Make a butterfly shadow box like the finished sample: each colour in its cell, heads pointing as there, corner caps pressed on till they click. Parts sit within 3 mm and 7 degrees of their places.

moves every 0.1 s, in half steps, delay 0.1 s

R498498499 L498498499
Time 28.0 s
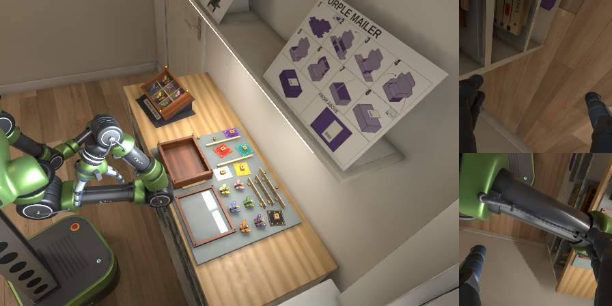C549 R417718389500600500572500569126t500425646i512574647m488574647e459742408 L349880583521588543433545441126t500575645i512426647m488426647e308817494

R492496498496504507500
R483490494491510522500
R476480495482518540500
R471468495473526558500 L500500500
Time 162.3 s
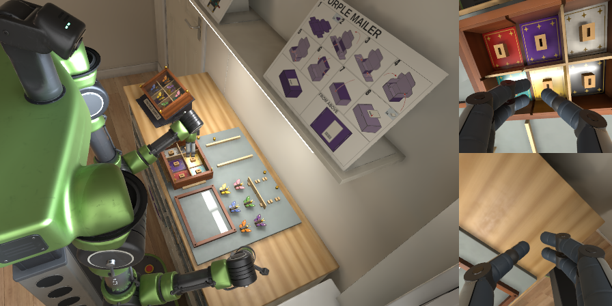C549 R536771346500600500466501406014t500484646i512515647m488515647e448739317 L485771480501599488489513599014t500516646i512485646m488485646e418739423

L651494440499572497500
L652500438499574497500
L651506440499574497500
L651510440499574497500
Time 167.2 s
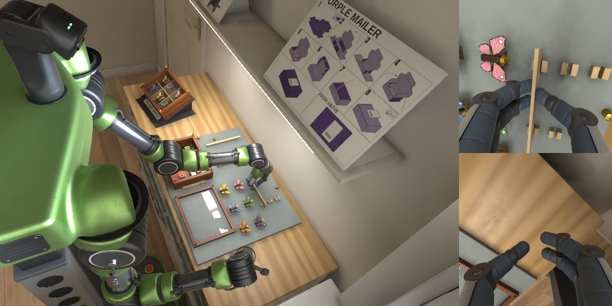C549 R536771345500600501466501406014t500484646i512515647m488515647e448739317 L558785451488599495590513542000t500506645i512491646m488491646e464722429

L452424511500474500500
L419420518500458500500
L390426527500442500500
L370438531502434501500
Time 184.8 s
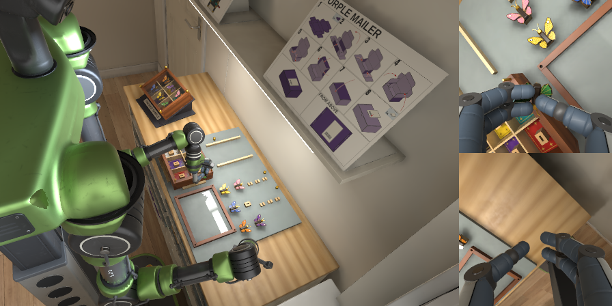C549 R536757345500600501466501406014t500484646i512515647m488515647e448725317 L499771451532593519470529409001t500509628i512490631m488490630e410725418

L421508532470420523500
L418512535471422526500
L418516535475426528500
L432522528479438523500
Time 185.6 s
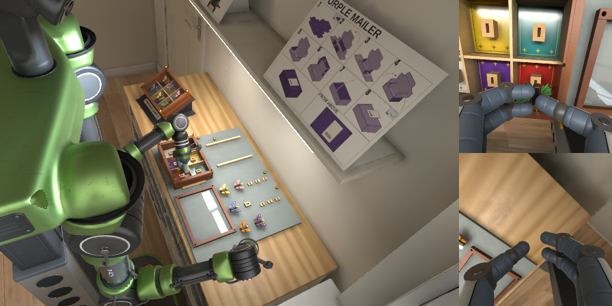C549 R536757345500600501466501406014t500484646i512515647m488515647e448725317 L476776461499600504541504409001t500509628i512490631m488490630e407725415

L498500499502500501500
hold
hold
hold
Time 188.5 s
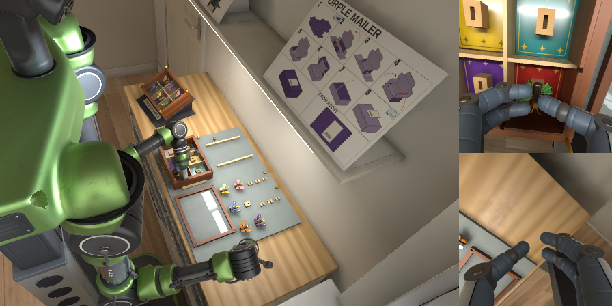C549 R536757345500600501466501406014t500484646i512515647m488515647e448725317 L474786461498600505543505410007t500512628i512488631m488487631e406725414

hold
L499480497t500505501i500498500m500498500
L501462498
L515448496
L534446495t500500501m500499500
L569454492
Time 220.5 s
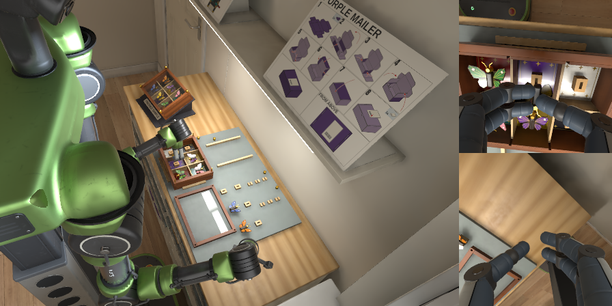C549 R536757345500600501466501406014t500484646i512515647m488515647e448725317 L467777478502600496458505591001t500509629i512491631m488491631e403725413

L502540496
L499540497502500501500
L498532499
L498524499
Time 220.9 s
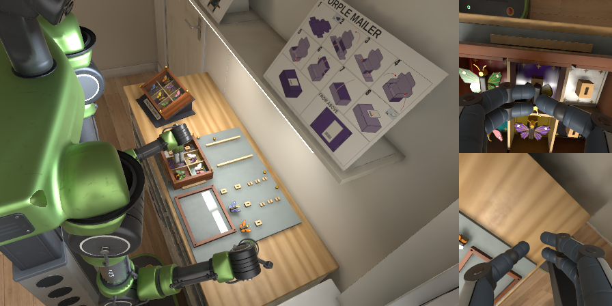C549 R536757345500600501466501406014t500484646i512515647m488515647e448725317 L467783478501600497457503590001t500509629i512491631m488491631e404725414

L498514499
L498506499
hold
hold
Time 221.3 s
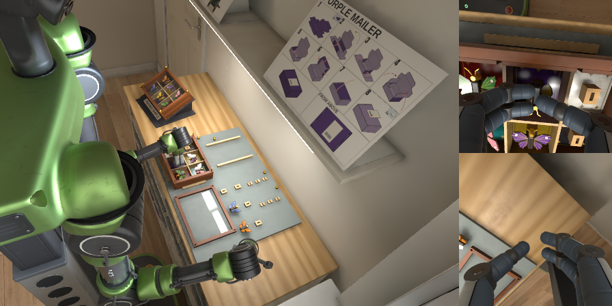C549 R536757345500600501466501406014t500484646i512515647m488515647e448725317 L467786478501600497457503590001t500509629i512491631m488491631e404725414

hold
Lt500498498i500501499m500501499
Lt500500501i500501500m500501500
Lt500502500i500498500m500498500
Lt500503500i500497500m500497500
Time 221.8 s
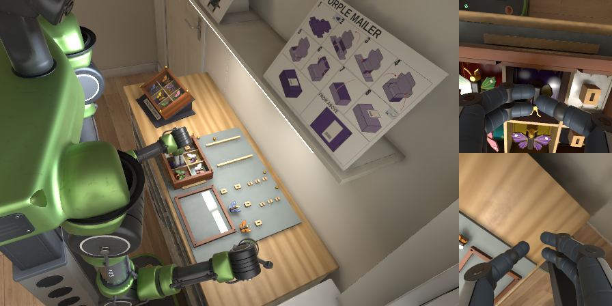C549 R536757345500600501466501406014t500484646i512515647m488515647e448725317 L467786478501600497457503590001t500509629i512491631m488491631e404725413

Lt500504500i500496500m500496500
hold
hold
Lt500501500
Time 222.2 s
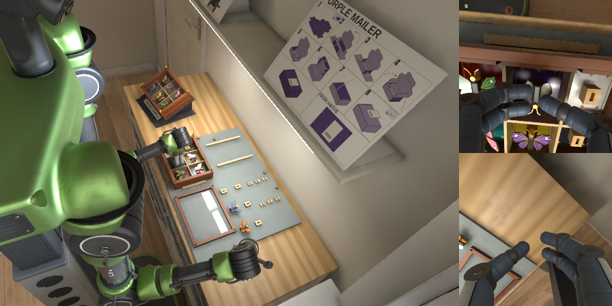C549 R536757345500600501466501406014t500484646i512515647m488515647e448725317 L467786478501600497457503590009t500513629i512487631m488487631e404725413

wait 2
L498480499t500503500i500498500m500498500
L502462496
L516454486t500502500
L533460470
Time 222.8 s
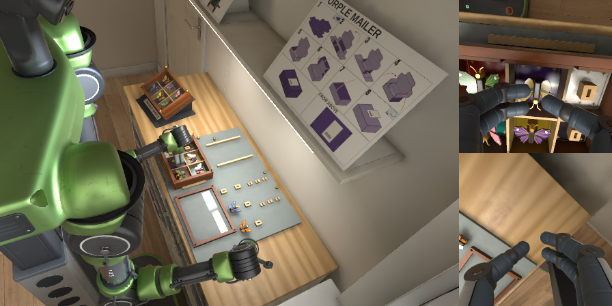C549 R536757345500600501466501406014t500484646i512515647m488515647e448725317 L467782477501600497457503590014t500516629i512485631m488485631e404725413

L559470449
L580480435
L594488424
L600494418
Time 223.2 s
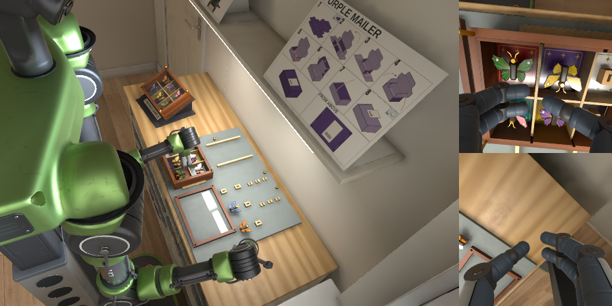C549 R536757345500600501466501406014t500484646i512515647m488515647e448725317 L478778469501600498457502590014t500516629i512485631m488485631e406725416

L600498416498500499500
L601500414
L600502416
L600502416
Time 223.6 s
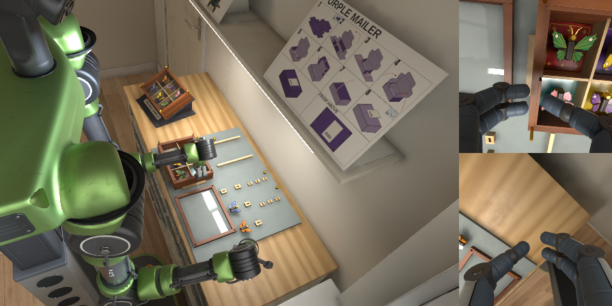C549 R536757345500600501466501406014t500484646i512515647m488515647e448725317 L495778455500600498457502590014t500516629i512485631m488485631e416725420

L600504416498502499500
L600506416
L600508416
L600510418
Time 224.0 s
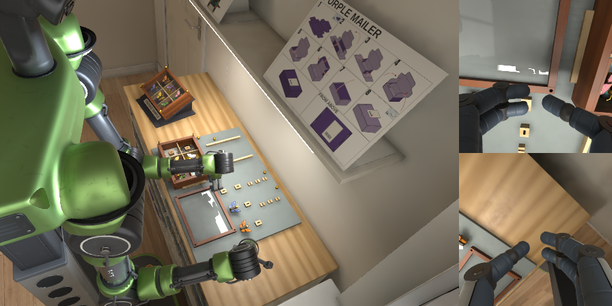C549 R536757345500600501466501406014t500484646i512515647m488515647e448725317 L512779441500600497458503591014t500516629i512485631m488485631e431723420

L598512417
L593512422
L578512434
L558512451497500496500
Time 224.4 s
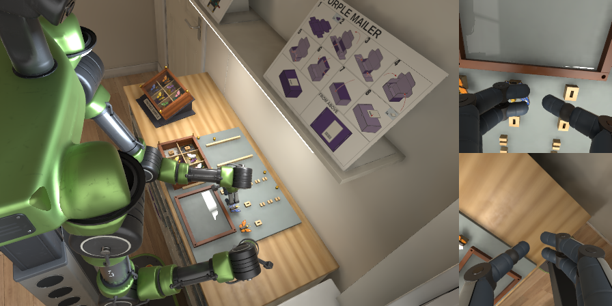C549 R536757345500600501466501406014t500484646i512515647m488515647e448725317 L529781428500600497458503591014t500516629i512485631m488485631e448718417

L532508471
L513504487
hold
hold
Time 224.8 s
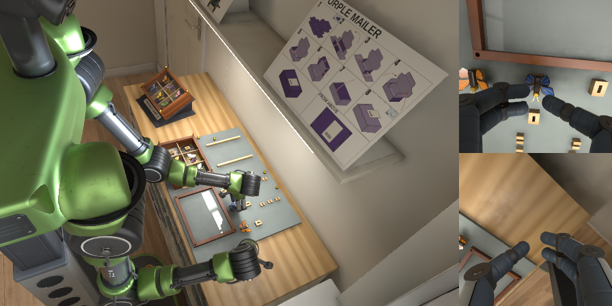C549 R536757345500600501466501406014t500484646i512515647m488515647e448725317 L535782423501600496458504591014t500516629i512485631m488485631e456714415

L497498501500500500500
hold
L497506501
L497520501500498500500
L497532501500496500500
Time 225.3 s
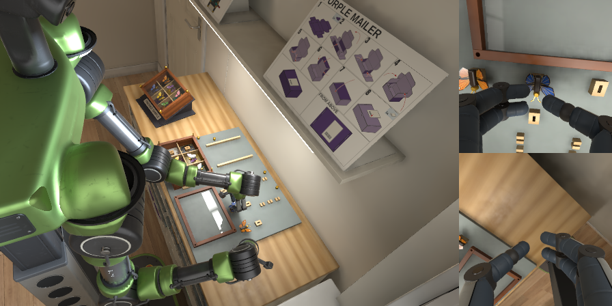C549 R536757345500600501466501406014t500484646i512515647m488515647e448725317 L535783423501600496458504591014t500516629i512485631m488485631e456713415

L496536500
L497532501
L497528501
L497522501498500499500
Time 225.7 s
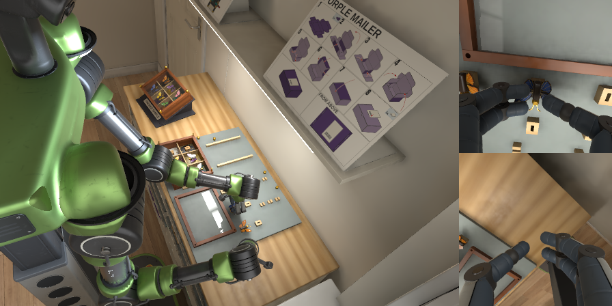C549 R536757345500600501466501406014t500484646i512515647m488515647e448725317 L535788423501600496457504590014t500516629i512485631m488485631e457713415

hold
Lt500501501
Lt500502502
hold
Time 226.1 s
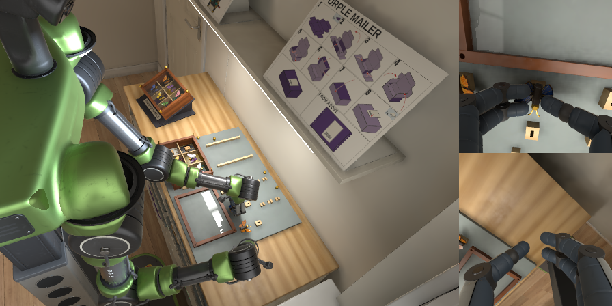C549 R536757345500600501466501406014t500484646i512515647m488515647e448725317 L535790423502600496457505590012t500515628i512486630m488486630e458712415

hold
Lt500497502i500504501m500504501
hold
Lt500497501i500504500m500504500
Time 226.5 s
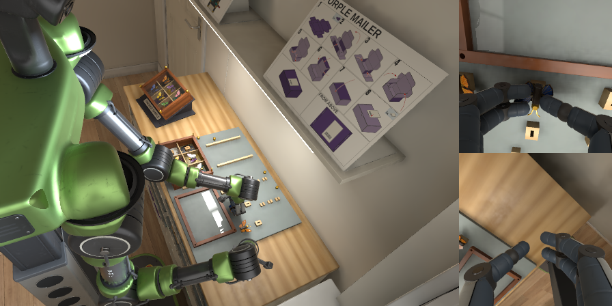C549 R536757345500600501466501406014t500484646i512515647m488515647e448725317 L535790423502600496457505590008t500512628i512488630m488488630e458712415

Lt500501501i500505500m500505500
Li500505500m500502500
Lt500501501i500499500m500499500
Lt500498499i500500499m500500499
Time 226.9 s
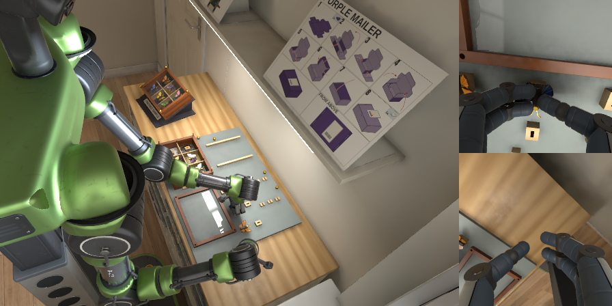C549 R536757345500600501466501406014t500484646i512515647m488515647e448725317 L535790423502600496457505590003t500511629i512492631m488491630e458712415

Lt500496499i500501499
L496502500t500497499m500502499
L496496500
L497490501
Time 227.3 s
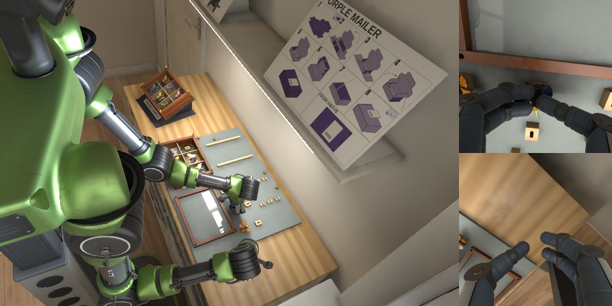C549 R536757345500600501466501406014t500484646i512515647m488515647e448725317 L535790423502600496457505590003t500510628i512490630m488490630e458712415

L497488501
L498488499t500498499i500503499
hold
hold
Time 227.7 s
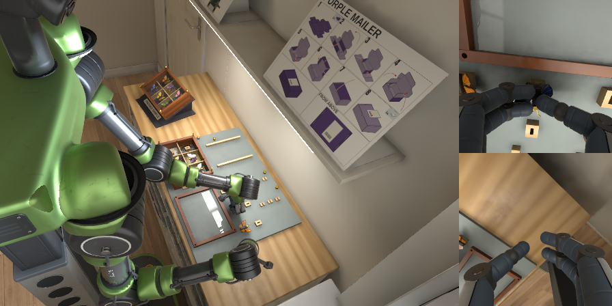C549 R536757345500600501466501406014t500484646i512515647m488515647e448725317 L535789423501600496457505590001t500509628i512491630m488491630e457713415

L497498501
hold
Lt500497499
hold
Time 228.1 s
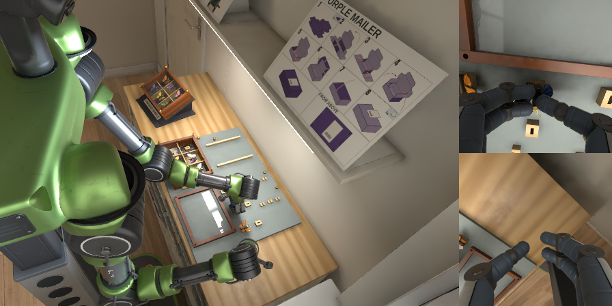C549 R536757345500600501466501406014t500484646i512515647m488515647e448725317 L535789423501600496457505590001t500509628i512491631m488491630e457713415

hold
L497498501
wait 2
L497488501
L496478503
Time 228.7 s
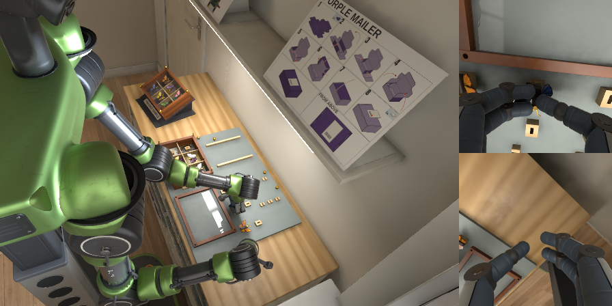C549 R536757345500600501466501406014t500484646i512515647m488515647e448725317 L535789423501600496457505590001t500509629i512491631m488491630e457713415

L487458512
L472446524
L446440549
L424444571
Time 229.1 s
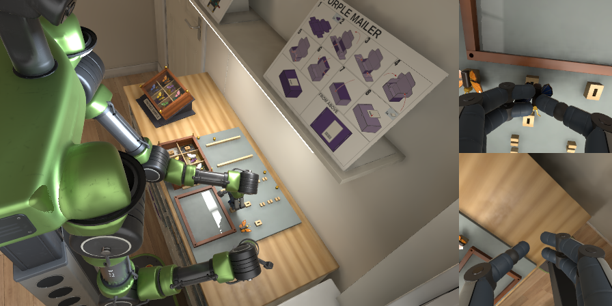C549 R536757345500600501466501406014t500484646i512515647m488515647e448725317 L532782425502600496457505590001t500509629i512491631m488491630e454714416

L406454589
L398464596
L395472597
L393478596
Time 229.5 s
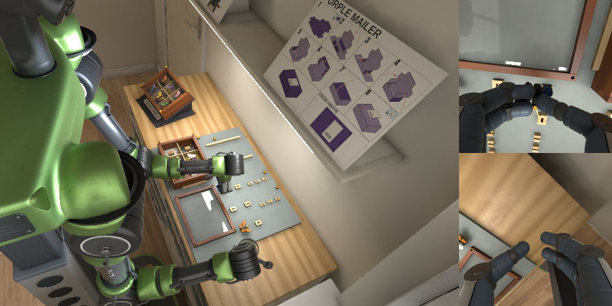C549 R536757345500600501466501406014t500484646i512515647m488515647e448725317 L517774439502600495457505590001t500509629i512491631m488491630e440721420

L392484598
L394488599502498501500
L394492599
L394494599
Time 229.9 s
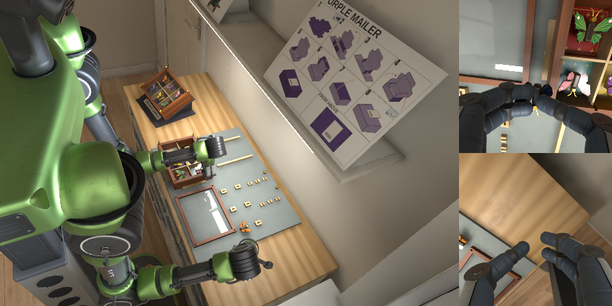C549 R536757345500600501466501406014t500484646i512515647m488515647e448725317 L500772456502600495456505590001t500509629i512491631m488491630e425724422

L392498598
L392500598
L392504598
L395506597
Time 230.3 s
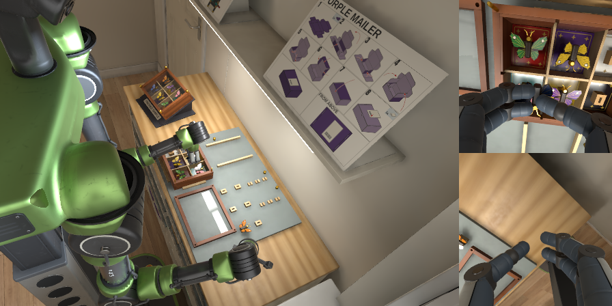C549 R536757345500600501466501406014t500484646i512515647m488515647e448725317 L482771473502600495456505590001t500509629i512491631m488491630e414725420

L395512597
L400516593
L416522578
L437524558t500496497i500503498m500502500
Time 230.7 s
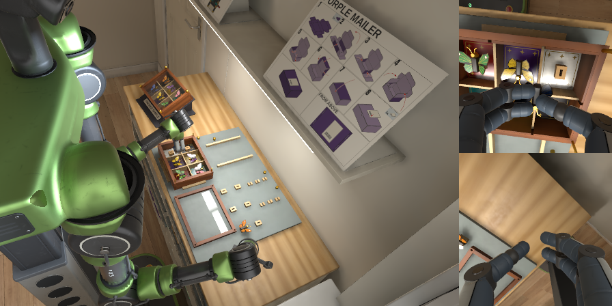C549 R536757345500600501466501406014t500484646i512515647m488515647e448725317 L465773489502600495456505590001t500509629i512491631m488491630e409725417

L463520533
hold
L494504504
hold
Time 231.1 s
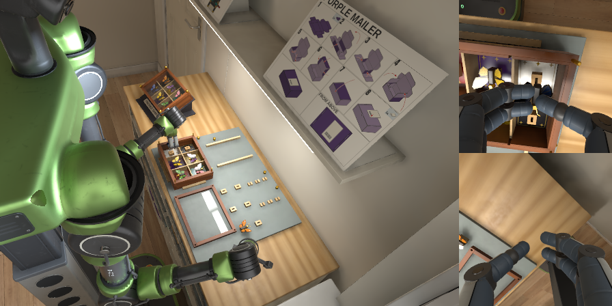C549 R536757345500600501466501406014t500484646i512515647m488515647e448725317 L459777495501600495456505590001t500509628i512490631m488490631e409725417

hold
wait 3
L501498498
hold
hold
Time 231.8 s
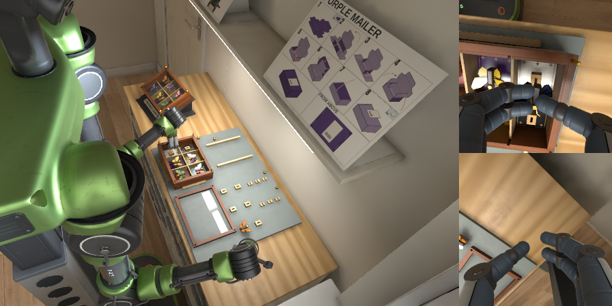C549 R536757345500600501466501406014t500484646i512515647m488515647e448725317 L459777495501600496456504590001t500509628i512490631m488490631e409725417

hold
L499516497503500499500t500497499i500504498m500503499
L500530496
L498542495
L498542495
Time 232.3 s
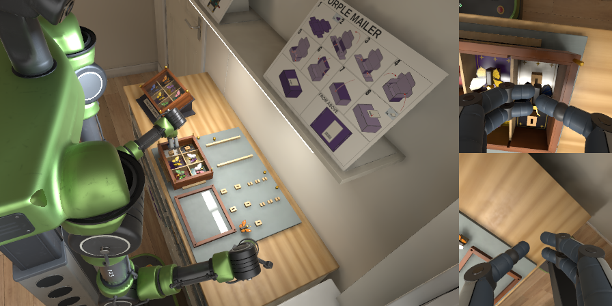C549 R536757345500600501466501406014t500484646i512515647m488515647e448725317 L459779495502600497456504590001t500509628i512491631m488491631e409725416

L499534497501498498500
L498526499
L500514500
L498508499500500500500
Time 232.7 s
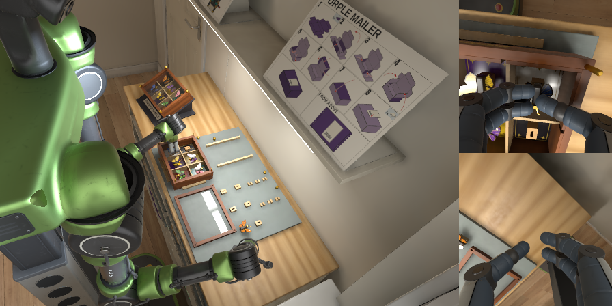C549 R536757345500600501466501406014t500484646i512515647m488515647e448725317 L459785494502600497455504589001t500509629i512491631m488491631e408725416

hold
hold
hold
Lt500497498i500503499
L498498499t500499500i500501500m500501500
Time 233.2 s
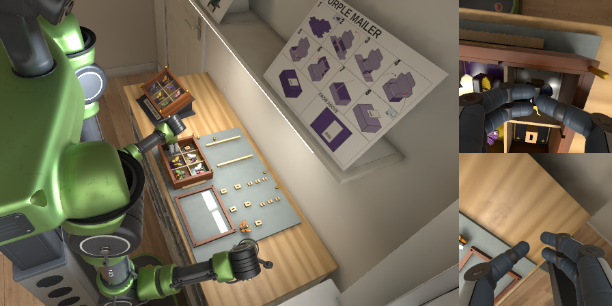C549 R536757345500600501466501406014t500484646i512515647m488515647e448725317 L459786494502600497455504589001t500509629i512491631m488491631e408725416

Lt500501500i500499500m500499500
Lt500502500i500497500m500498500
Lt500504500i500496500m500496500
hold
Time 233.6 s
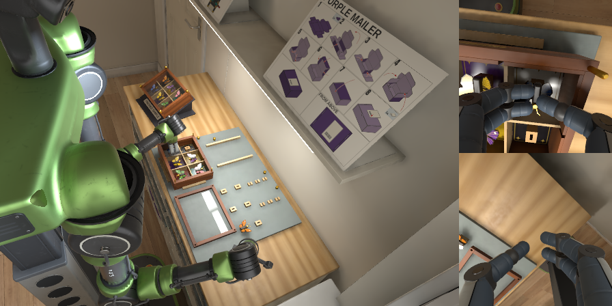C549 R536757345500600501466501406014t500484646i512515647m488515647e448725317 L459786494502600497455504589004t500510629i512489631m488490631e408725416

hold
Lt500502501
Lt500502501
Lt500502501
Lt500502501
hold
Lt500502501
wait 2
L497480501t500505501i500498500m500498500
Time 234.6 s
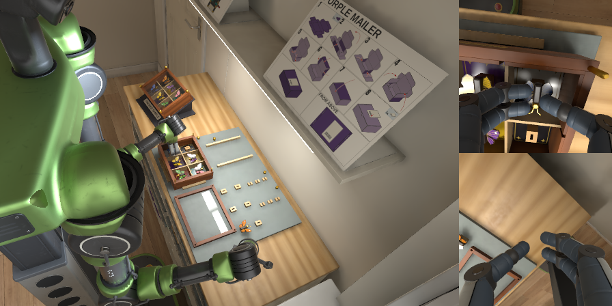C549 R536757345500600501466501406014t500484646i512515647m488515647e448725317 L459786494502600497455503589009t500513629i512487631m488487631e408725416

L501462498
L513452484t500503500
L531456464t500499500
L555466436
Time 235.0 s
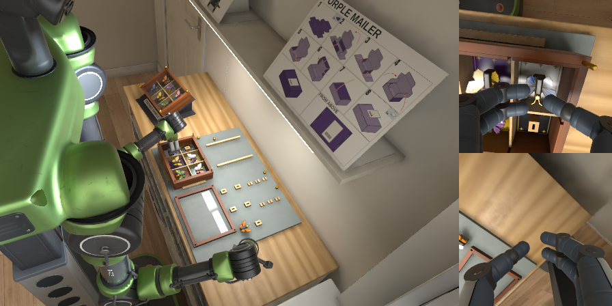C549 R536757346500600501466501406014t500484646i512515647m488515647e448725317 L460780493502600497455504589015t500518630i512485631m488485631e408725416

L575474414
L587482403
L592488398
L592494397
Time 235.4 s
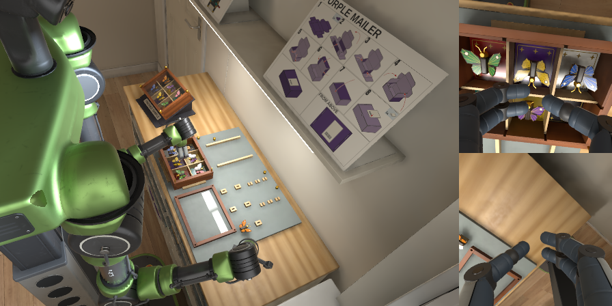C549 R536757345500600501466501406014t500484646i512515647m488515647e448725317 L473776480502600498455503589014t500516630i512485631m488485631e408725416

L593496395
L593498395
L593500395
L593502395
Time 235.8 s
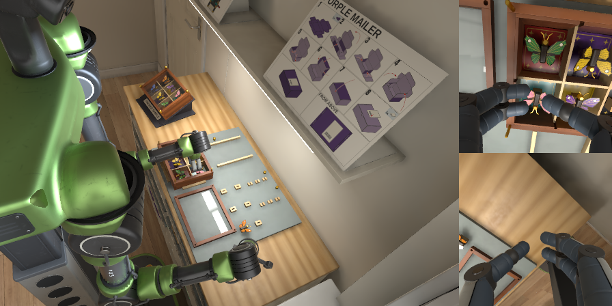C549 R536757345500600500466501406014t500484646i512515647m488515647e448725317 L488776462502600498455503589014t500516630i512485631m488485631e413725419

L592502397
L592504397
L592504397
L592504397
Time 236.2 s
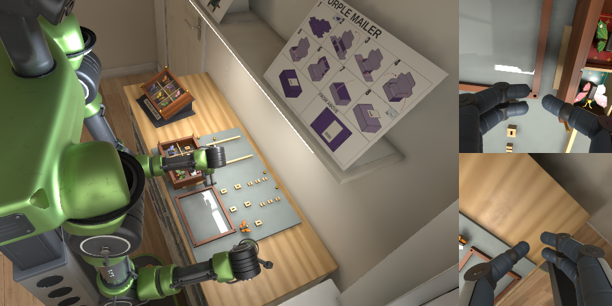C549 R536757345500600501466501406014t500484646i512515647m488515647e448725317 L504776445502600498455503589014t500516630i512485631m488485631e424724420

L591506396
L591506396
L592508397
L592508397
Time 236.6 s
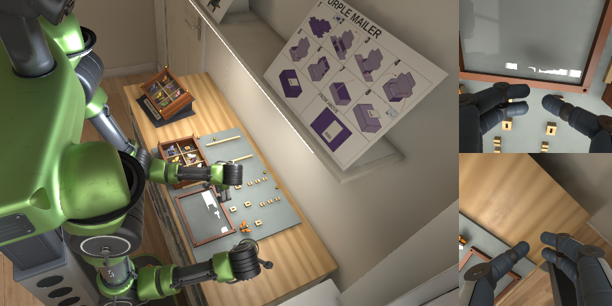C549 R536757345500600501466501406014t500484646i512515647m488515647e448725317 L520778427502600498455503589014t500516630i512485631m488485631e439721417

L592508398
L589510399
L585512402
L573514418
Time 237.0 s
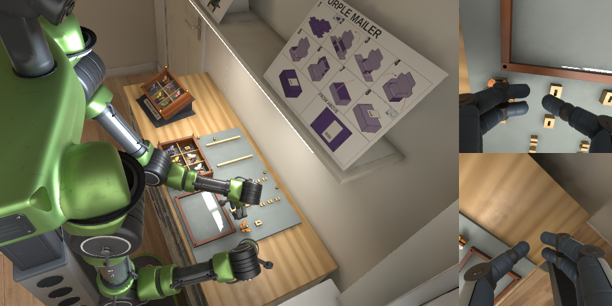C549 R536757345500600501466501406014t500484646i512515647m488515647e448725317 L536780410501600498455503589014t500516630i512485631m488485631e456713411

L554514438
L531510464
hold
hold
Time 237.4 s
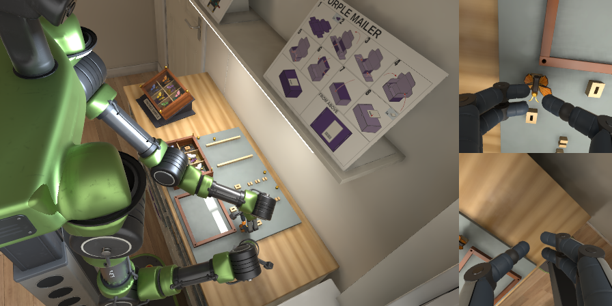C549 R536757345500600501466501406014t500484646i512515647m488515647e448725317 L545782400502600497455503589014t500516630i512485631m488485631e470702405

hold
L496498503498502499500
hold
hold
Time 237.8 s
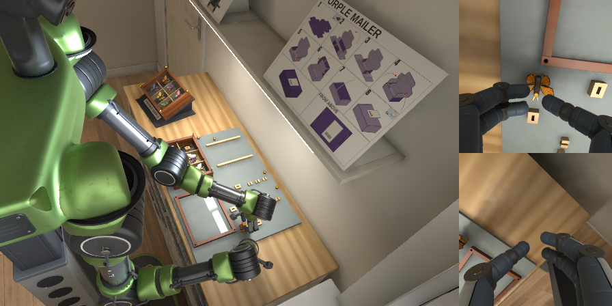C549 R536757345500600501466501406014t500484646i512515647m488515647e448725317 L545782400502600497456504590014t500516630i512485631m488485631e471702404

hold
L496514500
L496528500
L496536500
L497534501
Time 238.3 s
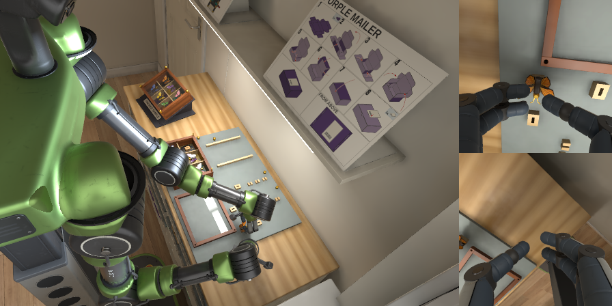C549 R536757345500600501466501406014t500484646i512515647m488515647e448725317 L545784400502600496456504590014t500516630i512485631m488485631e471702404

L497532501
L497526501
L497518501
L495508502498502499500t500501500
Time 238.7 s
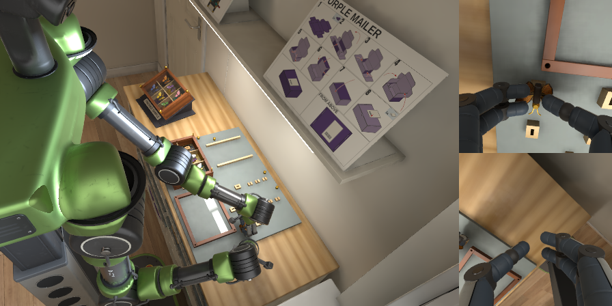C549 R536757345500600501466501406014t500484646i512515647m488515647e448725317 L545790400502600497456504590013t500515629i512485631m488485631e475698403

Lm500499500
hold
L495506502t500503502
Lm500498501
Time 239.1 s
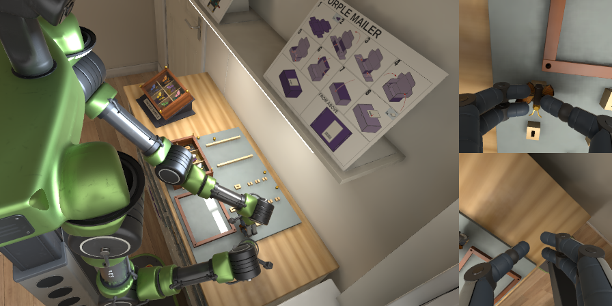C549 R536757345500600501466501406014t500484646i512515647m488515647e448725317 L546790400502600496457505590011t500514628i512486630m488486630e475698404

Lt500504502i500499501
hold
Lt500497502i500504501m500503501
Lt500497501m500504501
Lt500496501i500504501
